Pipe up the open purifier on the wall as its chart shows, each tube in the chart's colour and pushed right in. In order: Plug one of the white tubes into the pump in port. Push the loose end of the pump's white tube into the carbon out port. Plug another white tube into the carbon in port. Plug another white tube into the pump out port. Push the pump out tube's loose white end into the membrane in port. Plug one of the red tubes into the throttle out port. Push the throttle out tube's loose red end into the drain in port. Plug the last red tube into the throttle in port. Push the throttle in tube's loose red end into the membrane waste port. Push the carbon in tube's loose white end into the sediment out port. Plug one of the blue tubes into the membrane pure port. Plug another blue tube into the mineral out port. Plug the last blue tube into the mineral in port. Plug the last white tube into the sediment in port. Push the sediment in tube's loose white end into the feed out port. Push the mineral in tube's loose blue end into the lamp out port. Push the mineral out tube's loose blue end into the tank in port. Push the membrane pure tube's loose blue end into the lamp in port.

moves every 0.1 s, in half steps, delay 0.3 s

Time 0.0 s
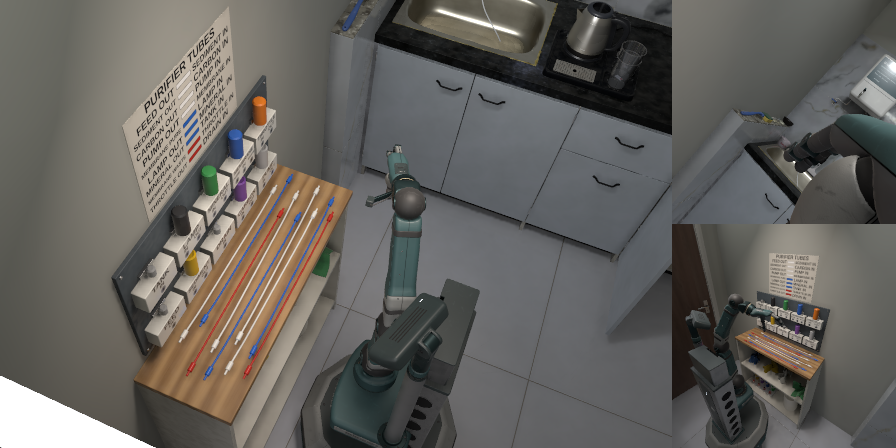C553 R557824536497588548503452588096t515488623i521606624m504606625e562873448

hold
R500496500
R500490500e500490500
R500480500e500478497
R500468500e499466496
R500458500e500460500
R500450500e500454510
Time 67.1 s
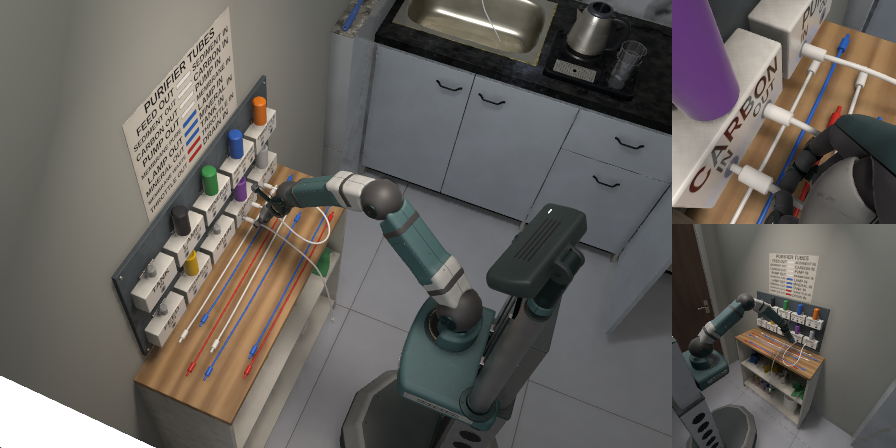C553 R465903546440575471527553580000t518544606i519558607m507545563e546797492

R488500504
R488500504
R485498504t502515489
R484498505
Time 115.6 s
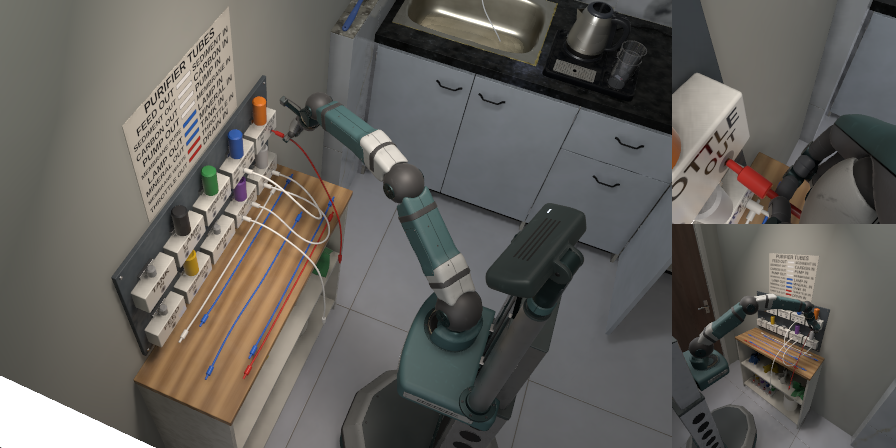C553 R485856593445581481529540587000t518538607i519552608m506545563e560796504

R496498508t501509495i502492495
R492498506t501511494i502490494
Rt500513493i501488493
Rt501515491i501487491m500500501
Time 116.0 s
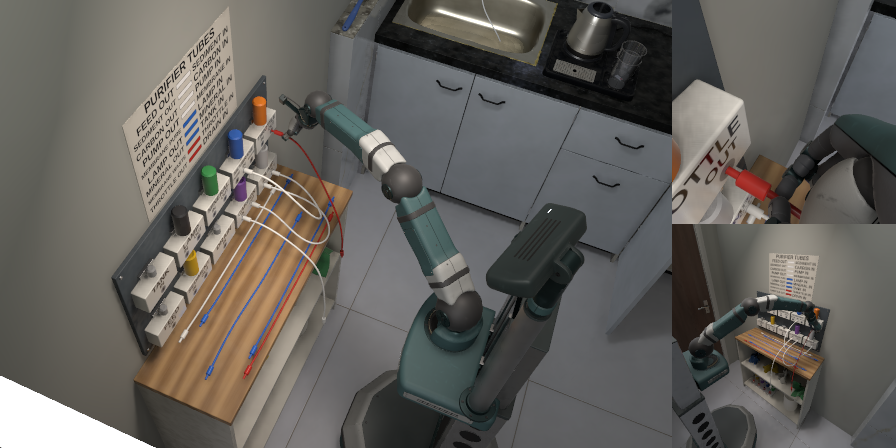C553 R485856595445581481529540587000t519538607i520552608m506545562e560798506

Rt501516490i503485490
Rt502518489i504484489
Rt502519488i504483488
hold
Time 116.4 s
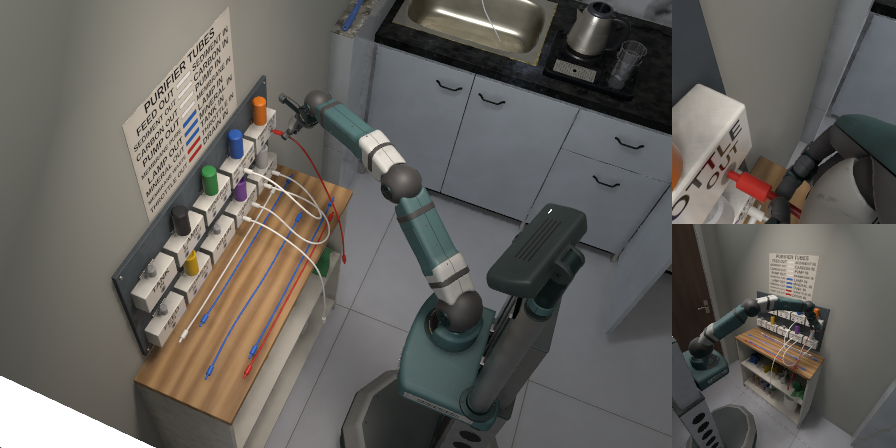C553 R484856595445581481529540587000t518538607i519553608m506545562e559799506

hold
R494502502t502518489i504484489
R492502503499500498500
R489502506t502517489
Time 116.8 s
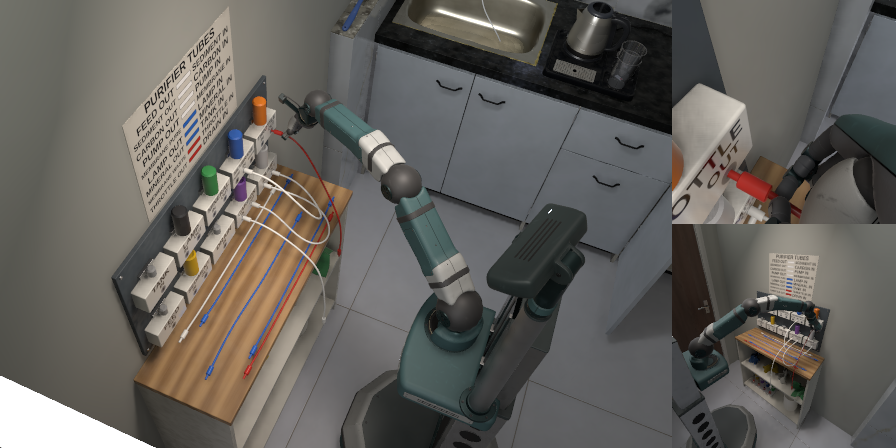C553 R484856595445581481529540587000t518538607i519552608m506545563e559799506

R485502507
R482502506500500500500
R485502507i504485489
R483500508t502517490
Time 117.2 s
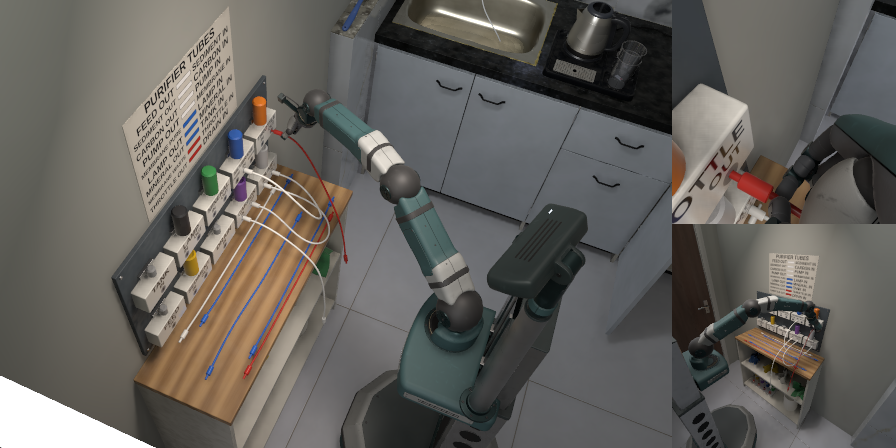C553 R484856596445581481529540587000t518538607i519552608m506545563e559801507

R481504508500500500500
R478504507
R475504510i503485490
R475504510t502516490
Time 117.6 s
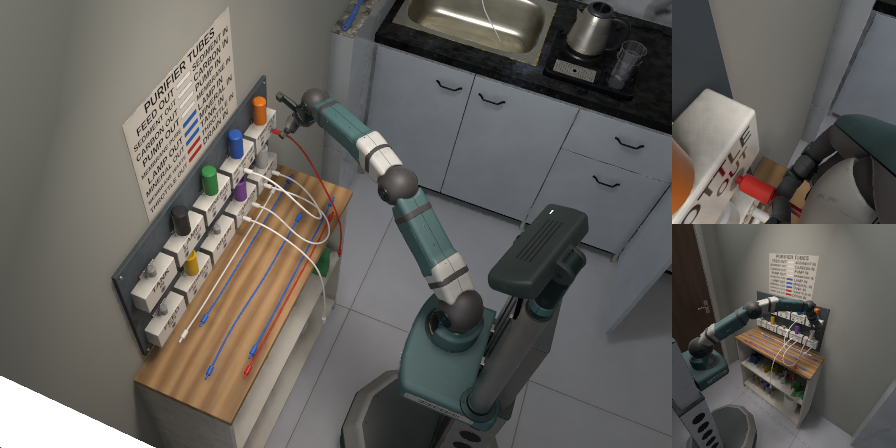C553 R482856596445581481530541586000t518538606i519552608m506545563e557803508

R475506507
hold
R482502509
hold
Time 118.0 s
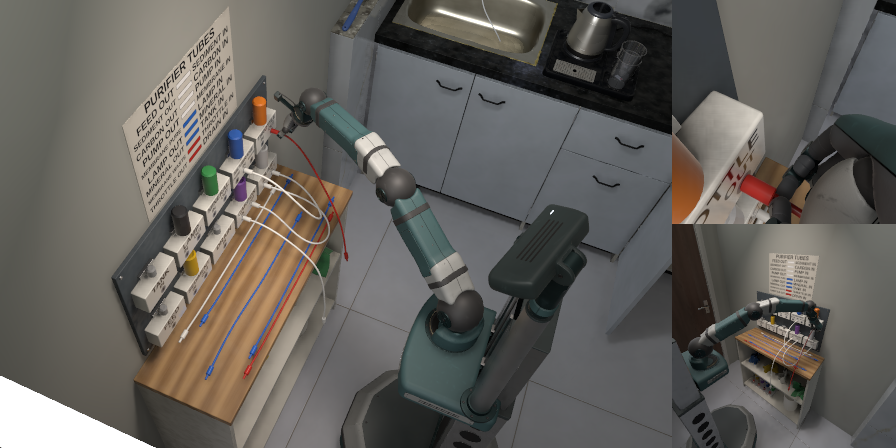C553 R481856597444581481530541586000t518538606i519552608m506545563e556805509

hold
hold
R488502504t502515491i503487491m500500501
R495500504499500498500t501508495i501495495m500499504
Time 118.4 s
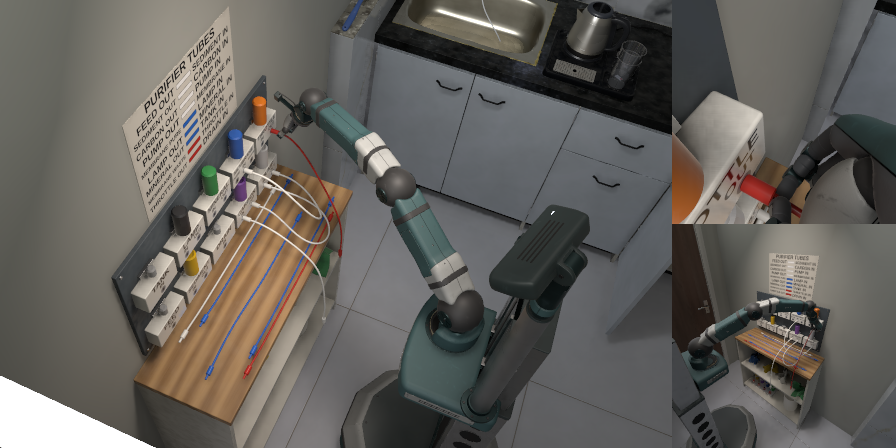C553 R481856597444581481530541586000t518538606i519552608m506545563e556806509

R504496505499502498500t500499499i500505499m500500506
R509486505t500494500i499509500m500499506
R518476506499502498500i499508501
R535470503498502497500t500493501i499507501m500500502
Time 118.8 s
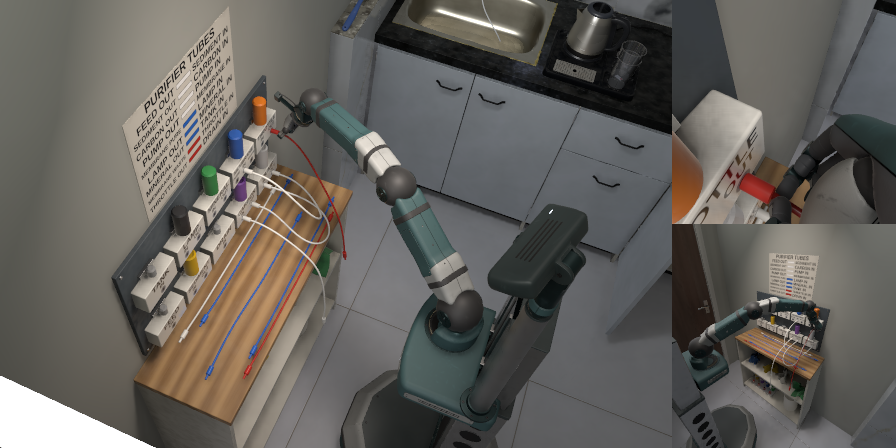C553 R481856596444581481530541586000t518538606i519554607m506544565e557804508

R566460481497498492500t499495501i499505501m500500502
R593456457496492488500m500500505
R611458443495486484500i500501500
R614468438494482482500
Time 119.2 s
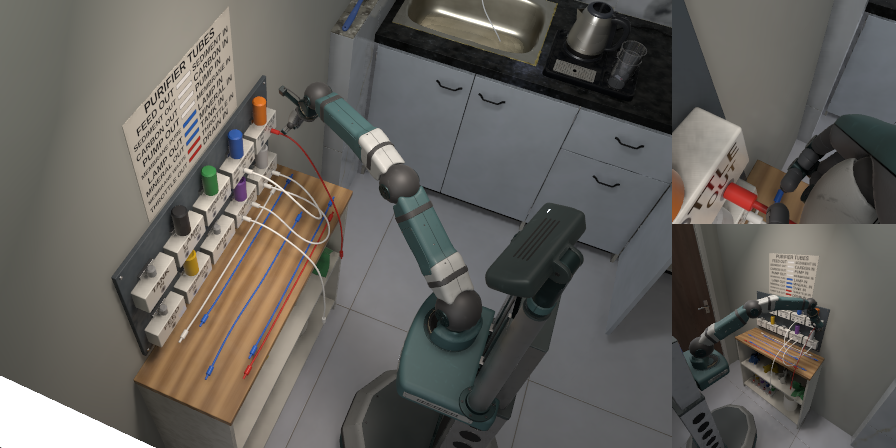C553 R487851597445581481532541585007t518532606i518563608m506544570e559801508

R612484435495476481500
R612500432498468481500
R609520432502460480500
R605538433507452479500
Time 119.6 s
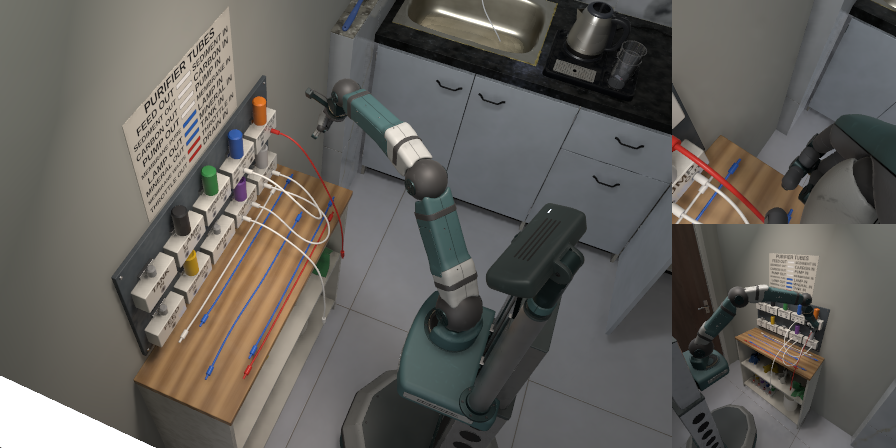C553 R510843585457586473527541587010t517529607i518565608m506544574e571784497

R598554433508446478500
R590564437511442479500
R576576445515440480500
R561588452520440480500
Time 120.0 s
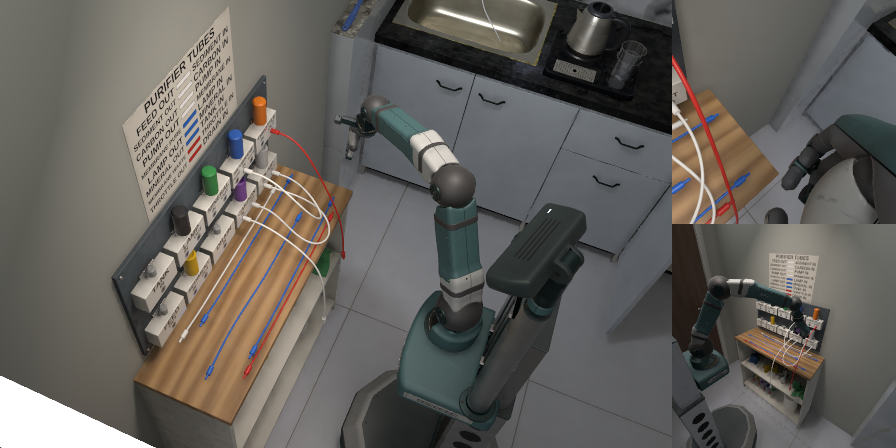C553 R534849570479592467504534594010t517529607i518565608m506544574e583772483

R542598462524442481500
R526604472528444483500
R509612483532446485500
R494620489536448487500
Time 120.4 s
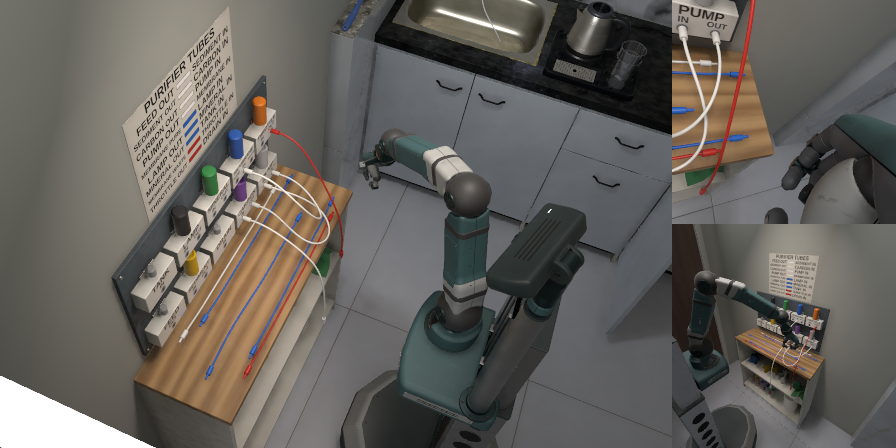C553 R550866559506597476467524591010t517529607i518565608m506544574e589768474

R482624496539450488500
R474626500541452488500
R470630501544454488500
R468632502546456487500
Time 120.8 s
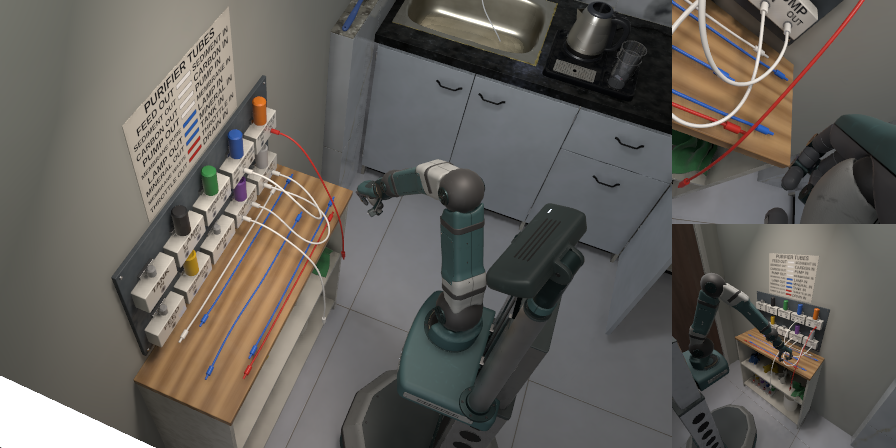C553 R551891556521598506435509576010t517529607i518565608m506544574e587770478

R467634500546458484500
R469634499548460483500
R469632499548462483500
R470628501545468483500
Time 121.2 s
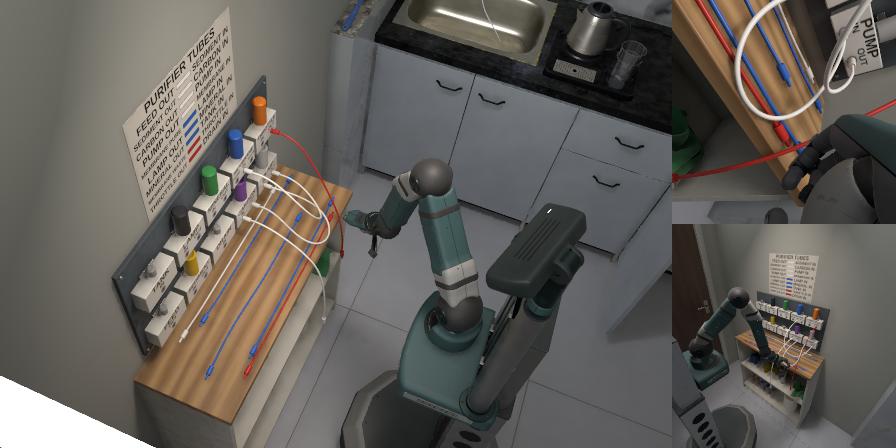C553 R546918558522587543414496551010t517529607i518565608m506544574e574784499

R472616504537474486500
R474602505530480489500
R475592504524484489500
R478584504520486490500
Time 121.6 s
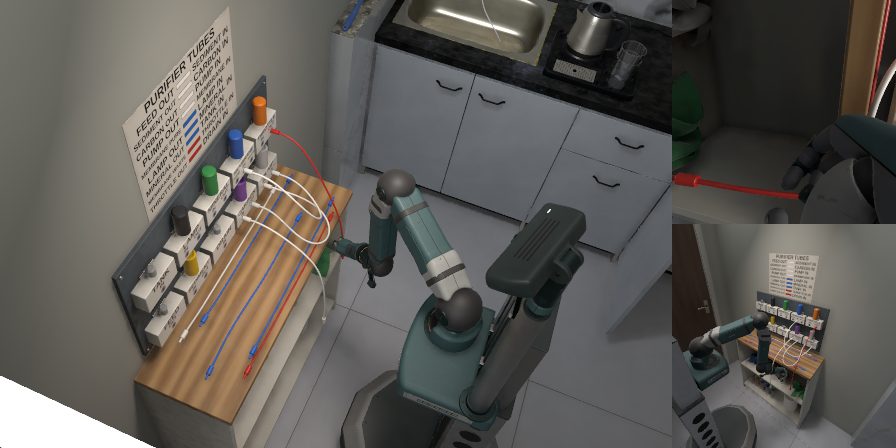C553 R540945559517565574403496526010t517529607i518565608m506544574e559816517

R485554504511492494500
R493520501
hold
hold
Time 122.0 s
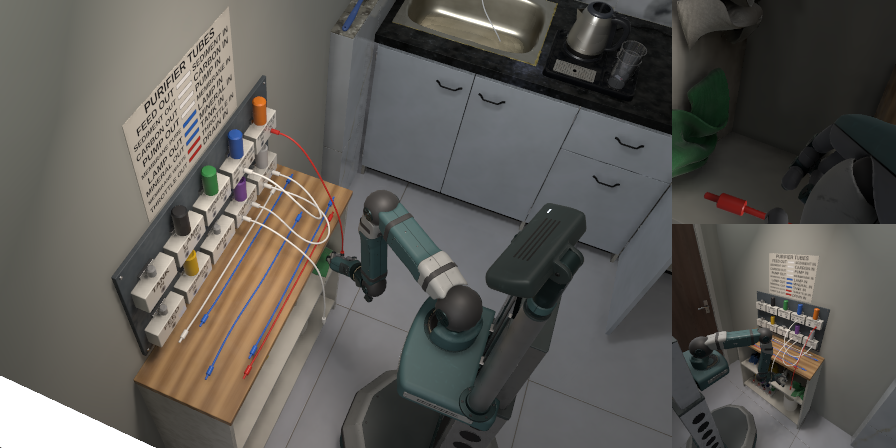C553 R536963561513550585401500514010t517529607i518565608m506544574e553843521

R496510521497500492500t501503500i500499500
R497518541493498485500t501504498i500496498m500500499
R499514544493500485500t500503500i500497500m500499500
R503506536497502492500t500504498i500496498m500500499
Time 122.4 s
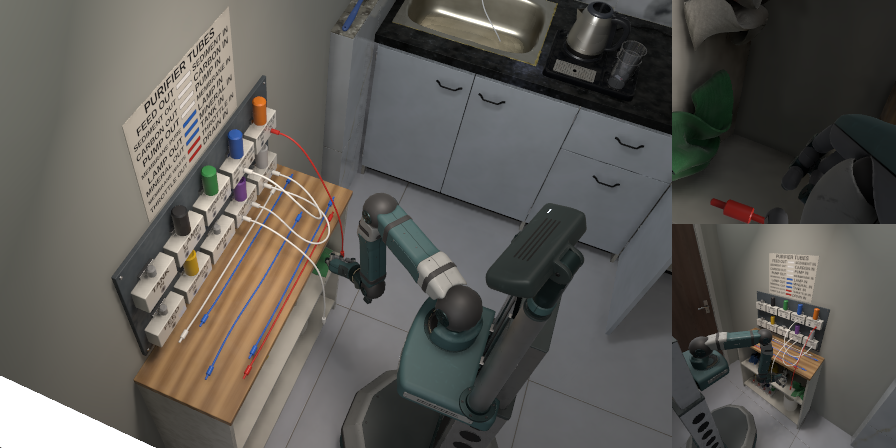C553 R535964561513550585401501514010t517529607i518565608m506544574e553846521

R503502530499504498500t500500501i500499501m500500501
R503502526t501502499i501496499m500500499
R501500517500502500500t500498501i500501501m500500501
Rt500499500
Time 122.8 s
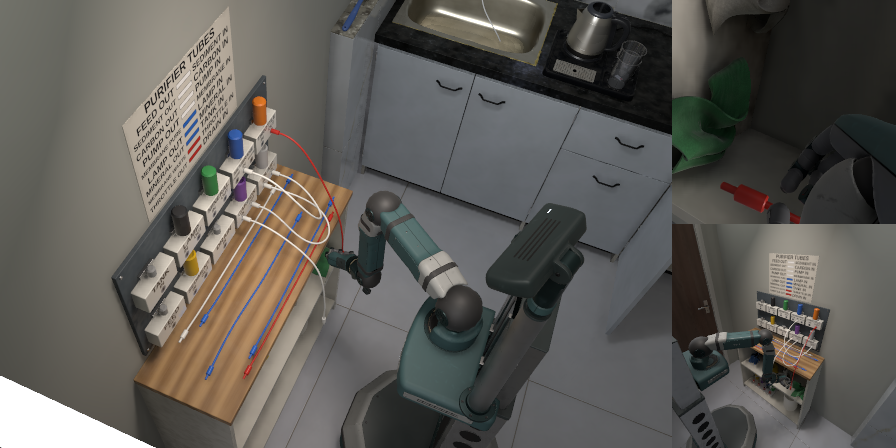C553 R535967570517552584402510514004t518534606i518561607m506543574e555845523

Ri499502501
Rt500504500i500496500
hold
Ri501495500
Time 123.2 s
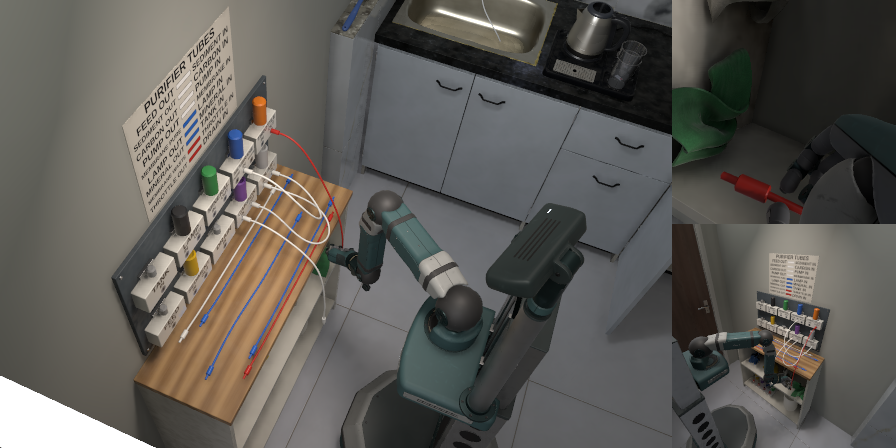C553 R535967573518552584402510515005t518533606i518561608m506543574e556845523

Rt500502500i501495500
Rt500502500i501495500
Ri500495500
Rt499503500i500495499
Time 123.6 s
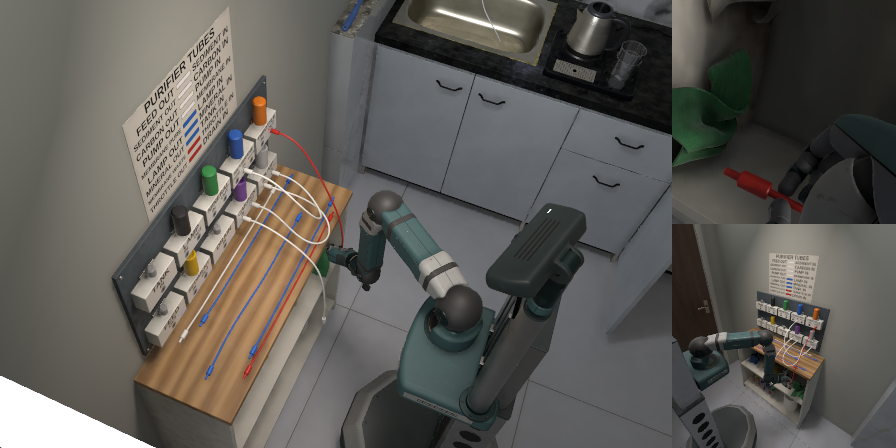C553 R535967573518552584402510516000t518536606i519557608m506543575e556845523

Rt500504499i501494498
Rt500503498i501496498
Rt501508495i502492494m500500497
Rt501513492i502487491
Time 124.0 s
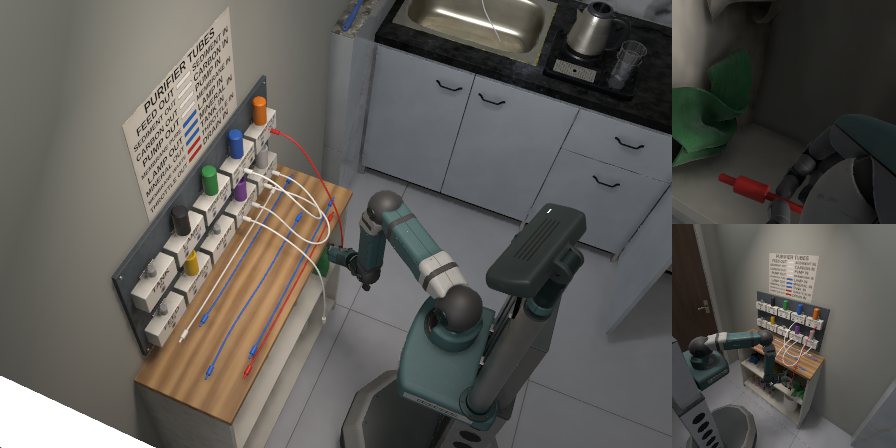C553 R535967573518552584402510516000t518536607i519554609m506543575e556845523

Rt501514492i502486491m500500497
Rm500500497
Ri502487491m500500497
Rm500500497
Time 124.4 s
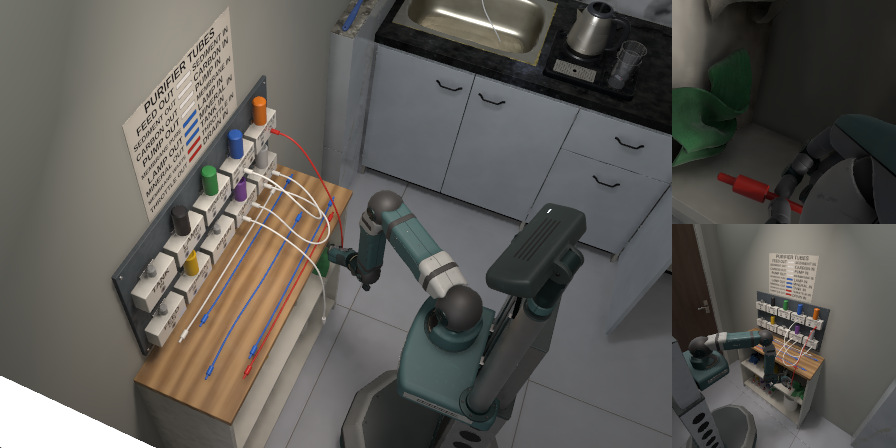C553 R535967573518552584402510516000t518537607i520553608m507544572e556845523

Rm500500497
Rm500500497
Rm500500497
R503496498498502501500m500500497
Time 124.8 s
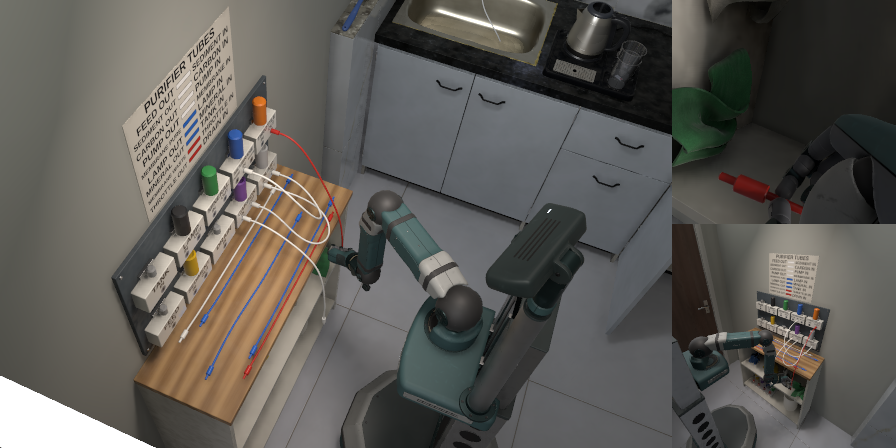C553 R535967573518552584402510516000t518537607i519553608m507544569e556845523

R510466477484510512500m500500497
R517430454467522526500m500501498
R520410441459530532500m500501498
R518410442456534532500
R513416449456536532500
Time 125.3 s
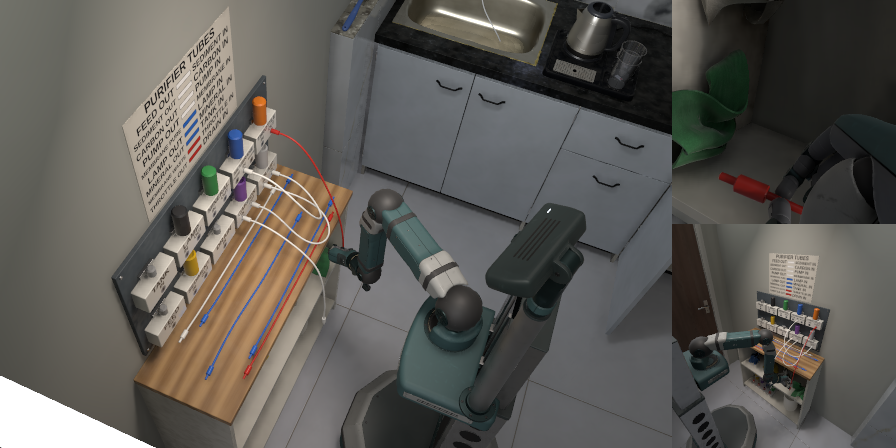C553 R536965571519556580402507518000t518537607i519553608m507544564e556841523

R510420454459538532500
R507422457459540532500
R506424459459542529500
R505426461461544528500
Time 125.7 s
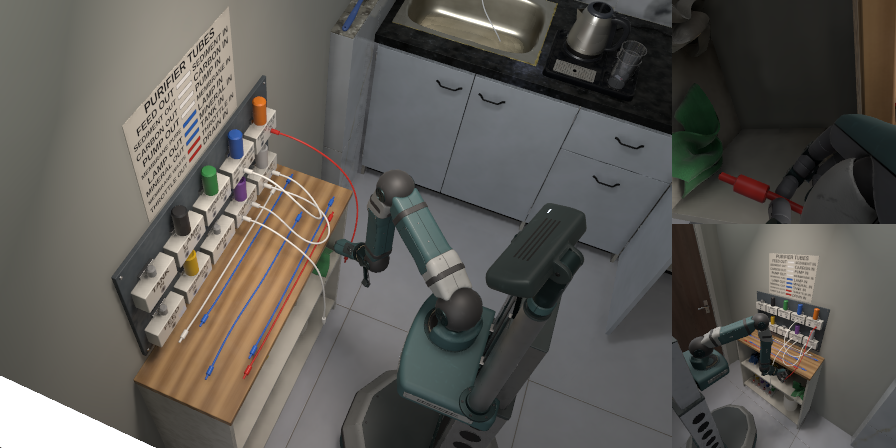C553 R540947558519582554409494541000t518537607i519553608m507545563e560815517

R503426459461544528500
R501426459461546525500
R497424457463546524500
R487422451463546524500
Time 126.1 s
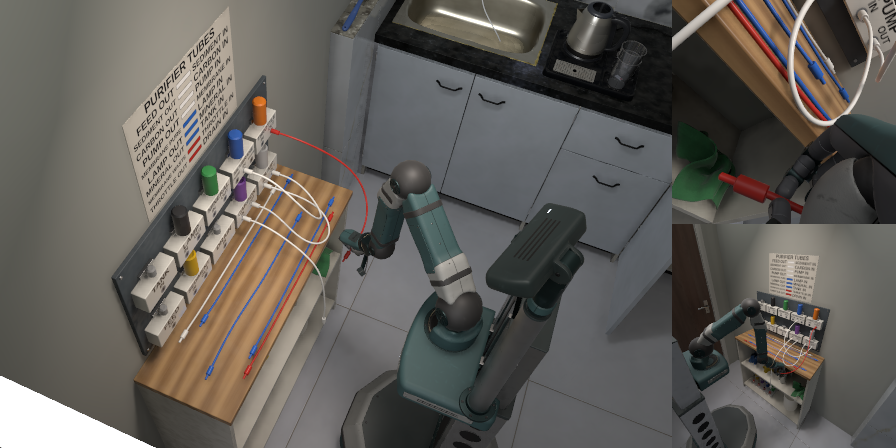C553 R541931548510597523428491569000t518537607i519553608m507545563e566795506

R478422446463546524500
R463420440463546524500
R447420432465544523500
R430424430469538522500
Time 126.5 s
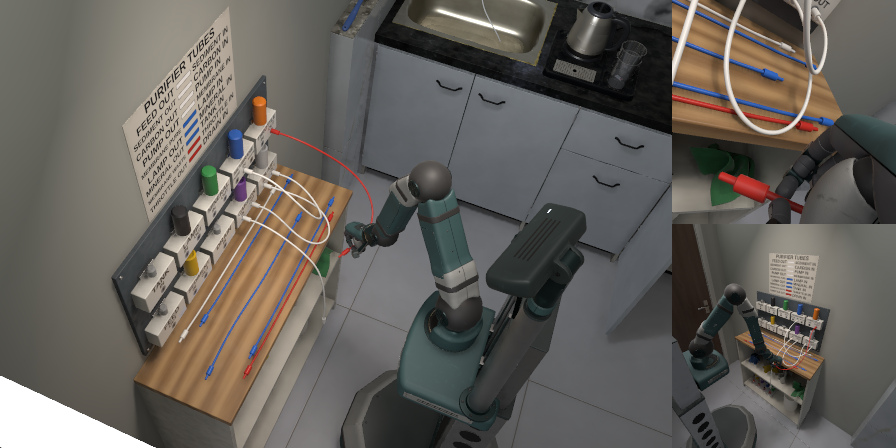C553 R539915537494600495456502590000t518537607i519553608m507545563e574779491

R416430429472530519500
R406438429474524518500
R400442428474522515500
R391454433474524515500
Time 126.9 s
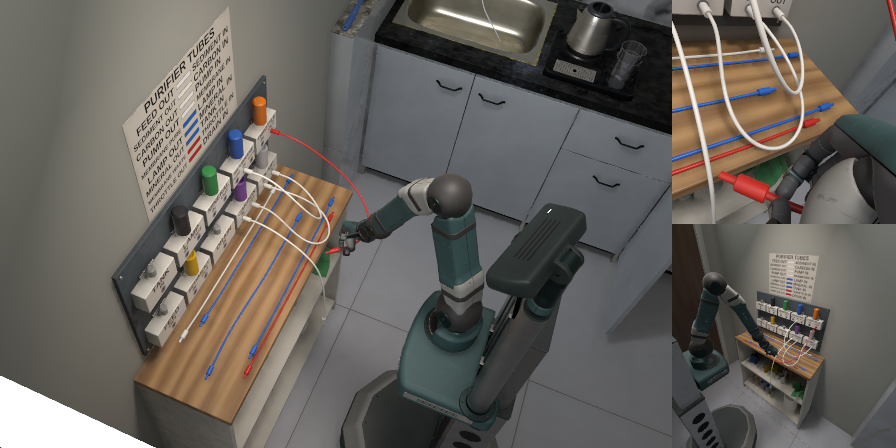C553 R528898523473593475484521596000t518537607i519553608m507545563e580769473

R383468445476526514500
R383496467477528513500
R387524492480528510500
R397548515485528510500
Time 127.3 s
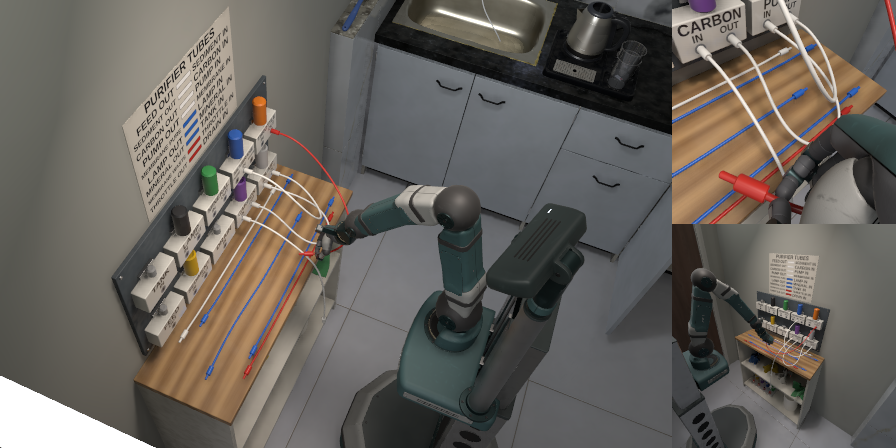C553 R508885508457583465498538592000t518537607i519553608m507545563e582767463

R408560529487526510500
R416564536489524509500
R420564540491524507500
R426552538492518506500
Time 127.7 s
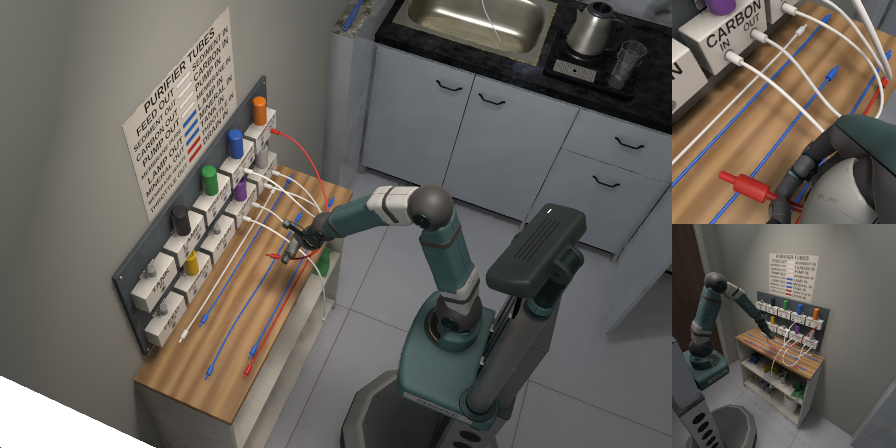C553 R485888506443574463514552584000t518537607i519553608m507545563e567773469

R435534533497510505500
R444518529
R452510523
R470504516
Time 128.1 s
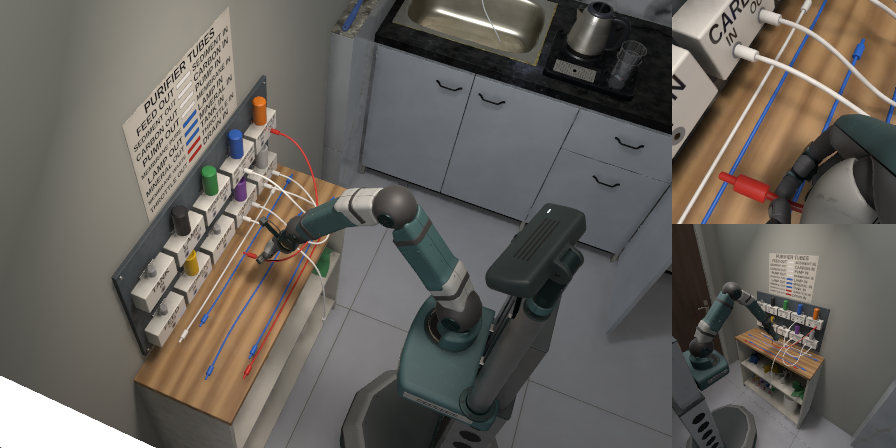C553 R467900513435569468525559577000t518537607i519553608m507545563e550785477

hold
hold
hold
R500500500
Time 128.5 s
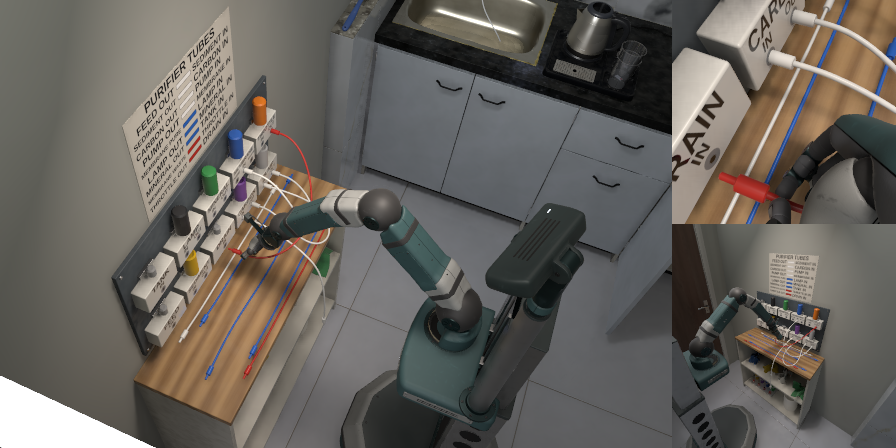C553 R457903518433568469525560576000t518537607i519553608m507545563e544791480

hold
R498502507
R494508515
R494508515
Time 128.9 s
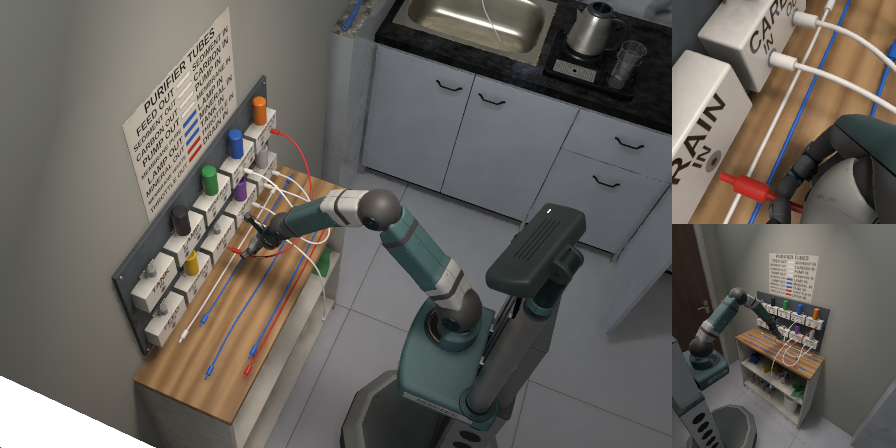C553 R457903518433567469525560576000t518537607i519553608m507545563e544791480

hold
R501498502500500500500
hold
hold
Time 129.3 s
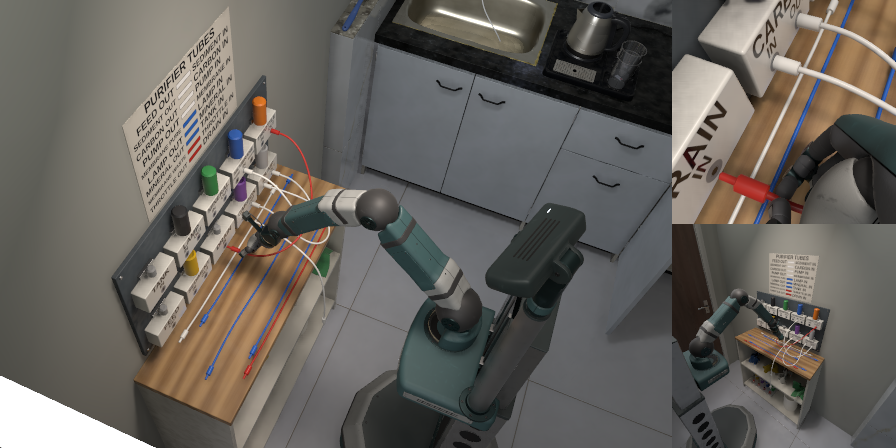C553 R456904520433568469525560576000t518537607i519553608m507545563e543793481

hold
R498500501
R497500502
R494500505
R491500505
